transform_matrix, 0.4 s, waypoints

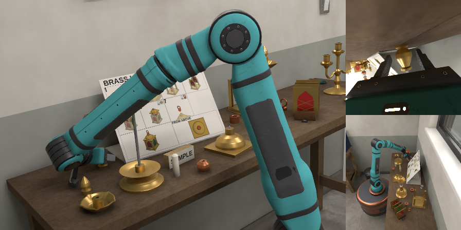R 556 388 31, 65 -61 -45, 68 73 0, 66. Camera -636 690 516, 86 -42 -29, -46 -89 -9
matrix: -0.332 0.683 0.651 0.556 0.310 0.731 -0.608 0.388 -0.891 0.000 -0.454 0.031; gripper: 0.066

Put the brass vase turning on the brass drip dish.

matrix: -0.333 0.682 0.651 0.557 0.310 0.731 -0.608 0.388 -0.891 0.000 -0.455 0.031; gripper: 0.022
